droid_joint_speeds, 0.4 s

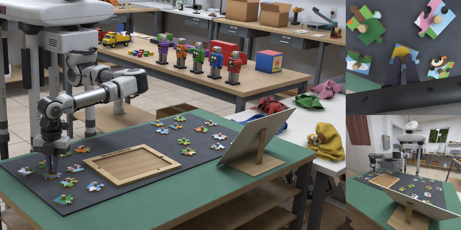R joints 2 98 94 100 82 84 134, 554 -405 31, -1 0 -100, 83 56 -1, 10. Torso joints 620. Base. Camera 1732 -1289 750, -57 75 -33, 78 62 5

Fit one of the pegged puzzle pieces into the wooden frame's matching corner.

[-0.01, 0.06, -0.07, -0.01, -0.08, 0.06, -0.03, 1.00, 0.000, 0.000, 0.000, 0.000]
